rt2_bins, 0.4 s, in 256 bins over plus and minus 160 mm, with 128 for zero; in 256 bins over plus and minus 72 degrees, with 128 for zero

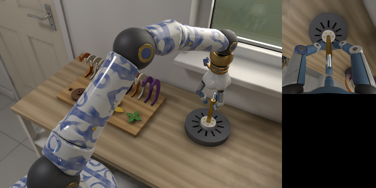R 617 -185 149, 2 -1 -100, 26 -97 2, 27, tips 0 -21 147, 19 11 147, -19 11 147. Base. Camera -86 -327 816, 62 39 -68, 52 -85 -2

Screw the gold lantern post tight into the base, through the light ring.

0 125 125 128 128 128 128 231 128 134 128 123 125 128 133 125 128 128 128 128
